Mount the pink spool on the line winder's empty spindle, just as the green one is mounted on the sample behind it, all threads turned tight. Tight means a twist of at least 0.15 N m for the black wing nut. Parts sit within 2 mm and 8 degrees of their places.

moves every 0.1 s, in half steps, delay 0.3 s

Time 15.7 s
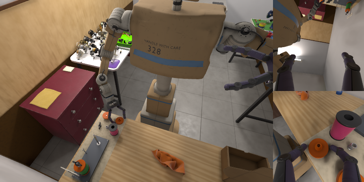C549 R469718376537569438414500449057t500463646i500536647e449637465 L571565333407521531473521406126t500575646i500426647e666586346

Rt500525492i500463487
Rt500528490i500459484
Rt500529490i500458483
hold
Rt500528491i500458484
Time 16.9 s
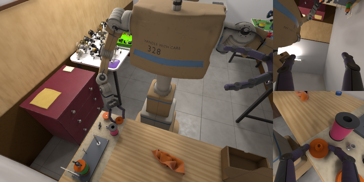C549 R469714376536570438413500450051t500467646i500534646e449636467 L570565333407521531473521406126t500575646i500426647e666586346

R469402455500516498500
R461410440500516500500
R456418432500516500500
R449430425498516500500
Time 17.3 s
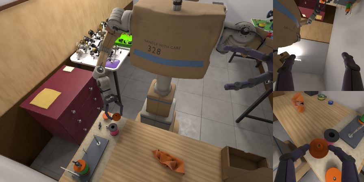C549 R465694370530570435409500458051t500467646i500534646e445632470 L571565333407521531473521406126t500575646i500426647e666586346

R447444421498518500500
R442460416500518500500
R444476414500516500500
R446486417500514500500
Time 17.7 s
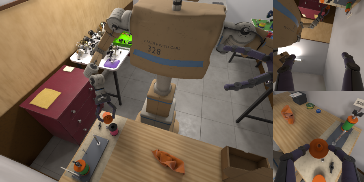C549 R454680354522570432405500470051t500467646i500534646e437633458 L570565333407521531473521406126t500575646i500426647e666586346

R454492431500512500500
R469504459500508500500
R486512481498506500500
R496510496
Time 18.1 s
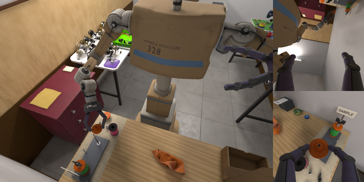C549 R443677337515570430402500479051t500467646i500534646e435633442 L570565333407521531473521406126t500575646i500426647e666586347

hold
hold
R500498502
hold
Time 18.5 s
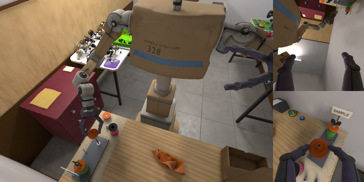C549 R441679335513569429402500482051t500467646i500534646e436634440 L570565333407521531473521406126t500575646i500426647e666586347

R498502502
R498508504
R498510504
R498508504
R500508502
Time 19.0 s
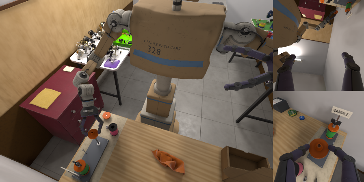C549 R441680335513569429402500482051t500467646i500534646e436634440 L570565333407521531473521406126t500575646i500426647e666586347

R500512502
R500526502
R500540502
R500558502
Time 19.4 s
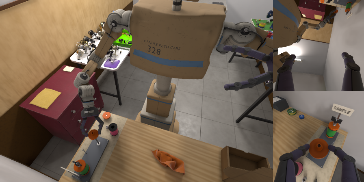C549 R440683335513569429402500482051t500467646i500534646e437635440 L570565333407521531473521406126t500575646i500426647e666586347

R500572502
R500578502
R500578502
R500570502
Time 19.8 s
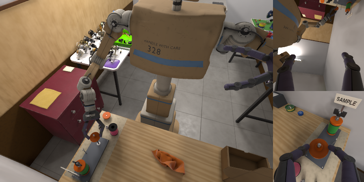C549 R440693335514569429402500482051t500467646i500534646e439636440 L570565333407521531473521406126t500575646i500426647e666586347

R500560502
R500542502
R500524502
R500510502
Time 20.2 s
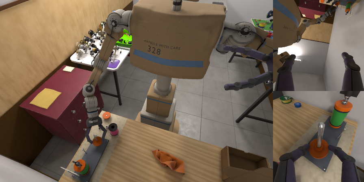C549 R440710335514569429402500481051t500467646i500534646e445639434 L570565333407521531473521406126t500575646i500426647e666586347

R500502502
hold
hold
Rt500514497i500477495
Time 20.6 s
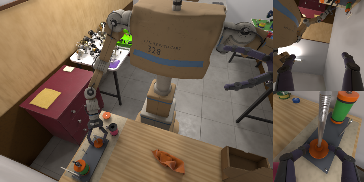C549 R440714335513569429402500482051t500467646i500534646e446640432 L570565333407521531473521406126t500575646i500426647e666586347

Rt500499500i500499500
Rt500498500i500502500
R500498502t500496500i500504500
Rt500496500i500504500
hold
Rt500498500i500501500
hold
R499488506t500496500i500503500
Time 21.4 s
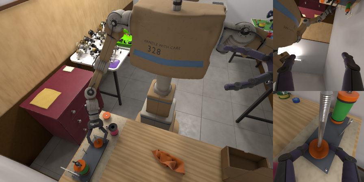C549 R441714335513569429402500482062t500462646i500540647e446640433 L571565333407521531473521406126t500575646i500426647e666586347

R498470514502502500500
R503448526506508501500e489496546
R516430538508514501500i500501500
R538426548512520499500
R558434554516526500500
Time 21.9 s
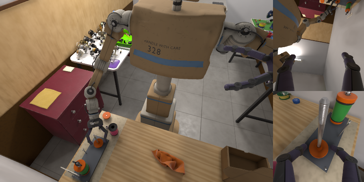C549 R440710336512570430401500483068t500458646i500542647e444639438 L570565333407521531473521406126t500575646i500426647e666586347

R574454554518530500500
R580474553518530500500
R574490548516526500500
R554500536510520501500
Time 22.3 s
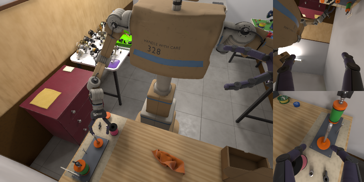C549 R447698345503576435400501496068t500457646i500542647e447640448 L570565333407521531473521406126t500575646i500426647e666586347

R535502524506512499500
R513502513
R503500506502502500500
hold
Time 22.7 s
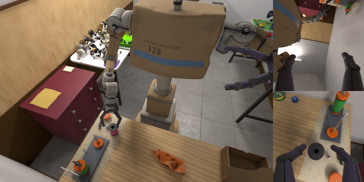C549 R461695354492582444401500514069t500457646i500542647e457643454 L571565333407521531473521406126t500575646i500426647e666586346

hold
hold
R496514502e492498497
R494532503
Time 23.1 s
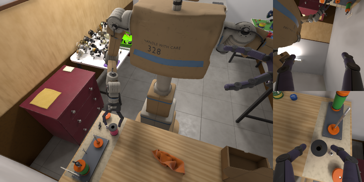C549 R463695356491583445401500517069t500457646i500542647e457643455 L571565333407521531473521406126t500575646i500426647e666586346

R494546503
R498548502
R500538502
R500526504
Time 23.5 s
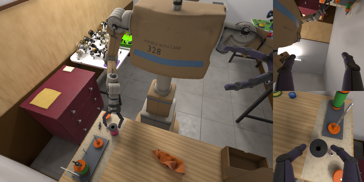C549 R462701356491583445401500517069t500457646i500542647e457643454 L571565333407521531473521406126t500575646i500426647e666586347

R498514504
hold
R500498502
Rt500506500i500494500
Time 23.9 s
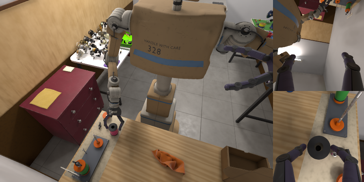C549 R462707356491583445401500517069t500457646i500542647e458643453 L571565333407521531473521406126t500575646i500426647e666586347

Rt500512500i500488500
Rt500512500i500488500
R498498502t500512500i500488500
Rt500504499i500492498
Rt500512497i500479495
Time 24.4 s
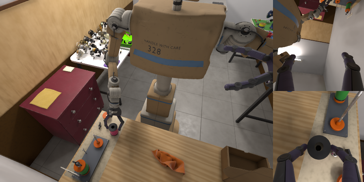C549 R463708356491583445401500517055t500465646i500536647e458644453 L571565333407521531473521406126t500575646i500426647e666586347

Rt500520494i500468490
Rt500523493i500467489
Rt500524493i500466489
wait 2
R500478502500502500500
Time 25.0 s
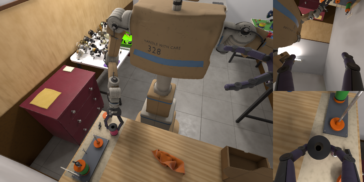C549 R463708356491583445401500517051t500467646i500534647e458644453 L571565333407521531473521406126t500575646i500426647e666586347

R498456502500504500500
R496428498498508500500e492498501
R491410493500510500500e495500492
R484400484500514500500
R475396475500518500500
R468400467500520500500
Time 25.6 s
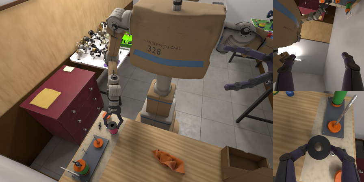C549 R462698355489583445402500520051t500467646i500534647e457643454 L571565333407521531473521406126t500575646i500426647e666586347

R461406460500522500500
R452420449500524500500
R441438440500522500500
R441464440500520500500
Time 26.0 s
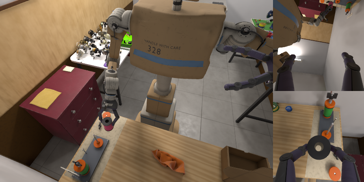C549 R458680351483583447405500531051t500467646i500534647e462646448 L571565333407521531473521406126t500575646i500426647e666586347

R448484449500516500500
R464502468498510502500
R482510486
R494508499
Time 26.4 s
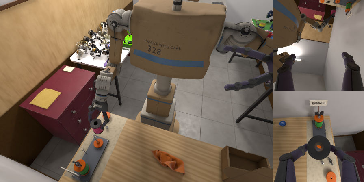C549 R445667338475584451411500546051t500467646i500534647e462645428 L571565332407521531473521406126t500575646i500426647e666586347

hold
hold
hold
R496512502
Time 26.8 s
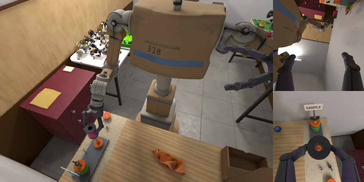C549 R442669334473583451413500549051t500467646i500534647e460644427 L571565333407521531473521406126t500575646i500426647e666586347

R496528502
R496550504
R498564504
R498574504
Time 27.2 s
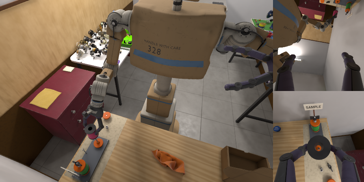C549 R441672334473583451413500549051t500467646i500534647e459644428 L571565333407521531473521406126t500575646i500426647e666586347

R498578504
R498574504e488498503
R500564504e492498499
R500546502
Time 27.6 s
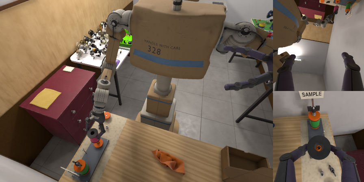C549 R441687334472583452413500549051t500467646i500534647e456644431 L571565333407521531473521406126t500575646i500426647e666586347

R500532502
R500522502
R500518504
hold
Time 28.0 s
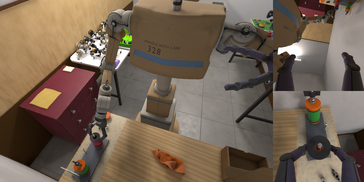C549 R441698334472583451413500549051t500467646i500534647e455643431 L571565333407521531473521406126t500575646i500426647e666586347

hold
R498498502
R498498502
hold
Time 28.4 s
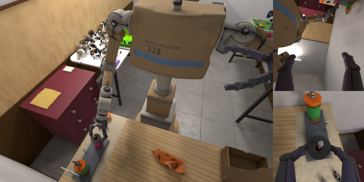C549 R441701334473583451413500549051t500467646i500534647e456644431 L571565333407521531473521406126t500575646i500426647e666586347

Rt500518496i500473493
Rt500506499i500491499
Rt500499500i500501500
Rt500497500i500503500
Rt500495500i500504500
hold
Rt500497500
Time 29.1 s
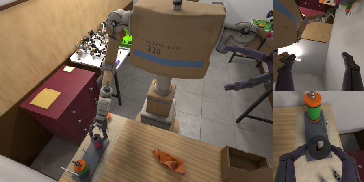C549 R441701334473583451413500549056t500464646i500537647e456644431 L571565333407521531473521406126t500575646i500426647e666586347

hold
R500496504t500497500i500503500
R506488517t500497500
R514478535
R521472560
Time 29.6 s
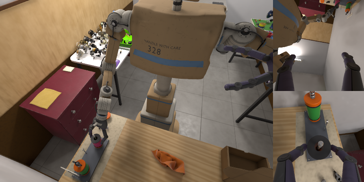C549 R441701334473583451413500549064t500460646i500540647e456644431 L571565333407521531473521406126t500575646i500426647e666586347

R521474582502502500500e480494571
R515488599e475486583
R508506606e474480589
R502518610e474474591
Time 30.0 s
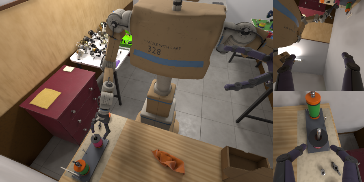C549 R445696346473583452413500549068t500458646i500542647e453643442 L571565333407521531473521406126t500575646i500426647e666586347

R500522609502500498500e475468585
R499522603
R501520597
R501516576
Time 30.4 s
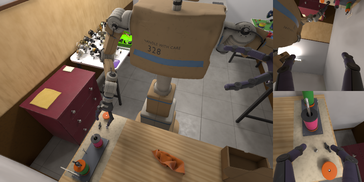C549 R447698365473583452413500549068t500458646i500542647e449640456 L571565333407521531473521406126t500575646i500426647e666586347

R500510554
R499504528
hold
hold
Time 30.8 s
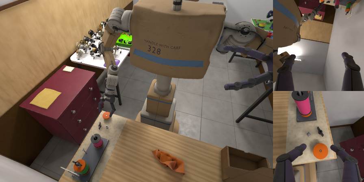C549 R447703383474584452413500549068t500458646i500542647e447632473 L571565333407521531473521406126t500575646i500426647e666586346

hold
R498514502e497502492
R498530502
R496542502
R498544502
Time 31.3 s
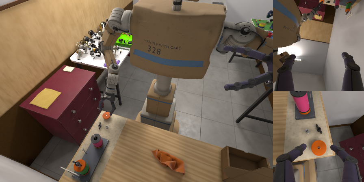C549 R447703384473584453413500549068t500458646i500542647e446632473 L570565333407521531473521406126t500575646i500426647e666586346

R498536502
R500524502
hold
R498502502
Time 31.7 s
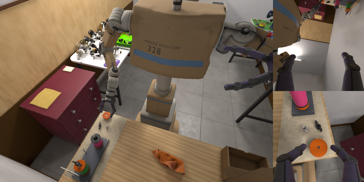C549 R446712384473584453413500549068t500458646i500542647e449634471 L570565333407521531473521406126t500575646i500426647e666586346

hold
Rt500512500i500488500
R500498502
Rt500512500i500488500
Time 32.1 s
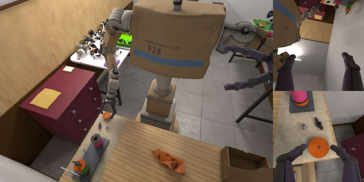C549 R446714384473584453413500549068t500458646i500542647e449634470 L571565333407521531473521406126t500575646i500426647e666586346

Rt500504499i500493498
Rt500515496i500477494
Rt500525492i500463486
Rt500528490i500459484
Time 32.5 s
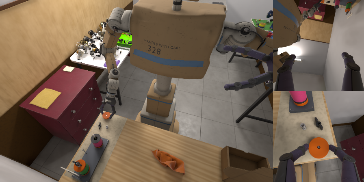C549 R446714384473584453413500549053t500466647i500536647e449634470 L571565333407521531473521406126t500575646i500426647e666586346

Rt500529490i500459484
Ri500459484
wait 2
R500478504
R500456502
R500438502
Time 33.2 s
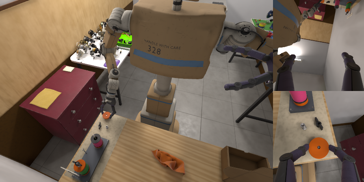C549 R446714384473584453413500549051t500467646i500534646e449634470 L571565333407521531473521406126t500575646i500426647e666586346

R498428496e475482507
R495420470e474494487
R493422440e484512462
R492434414e505532441
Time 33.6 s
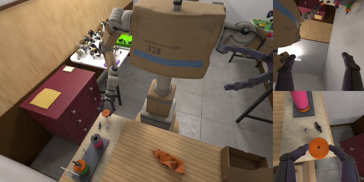C549 R447705384473584453413500549051t500467646i500534646e447632472 L571565333407521531473521406126t500575646i500426647e666586346

R491446404e536548428
R491448398e563558414
R493450400
R493452400
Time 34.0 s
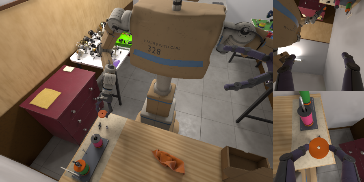C549 R445691371473584453413500549051t500467646i500534646e444634466 L570565333407521531473521406126t500575646i500426647e666586346

R493452400
R492454410
R491462422
R494482448
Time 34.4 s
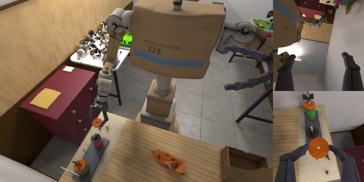C549 R443680347473584453413500549051t500467646i500534646e458645441 L571565333407521531473521406126t500575646i500426647e666586346

R495498474
R497502492
hold
hold
